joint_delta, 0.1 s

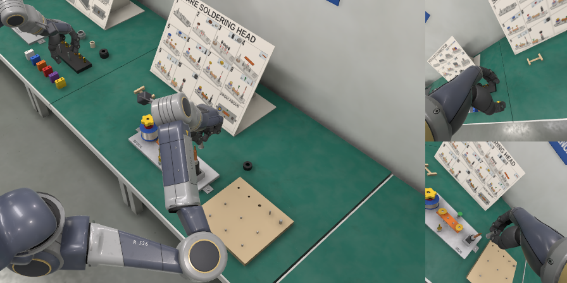R joints 38 78 -64 99 56 -86 36, 549 -128 190, 4 1 -100, 97 25 4, 1, tips 14 38 124, 24 56 126, 6 52 124, -10 43 56, -22 42 51. L joints 84 102 -83 103 81 -64 39, 481 399 193, 0 -1 -100, -97 -26 1, 48, tips 15 -15 124, 24 -78 125, 6 -78 125, -10 -40 66, -21 -39 60. Torso joints 507. Base. Camera 10 -756 1097, 45 49 -74, 73 -68 0

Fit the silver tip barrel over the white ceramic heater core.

R471503497504489490532499t503510497i498491497m500498499r500500500l500500500 L500499499501499501501501t500500500i500500500m499500500r500500500l500500500 B500500500
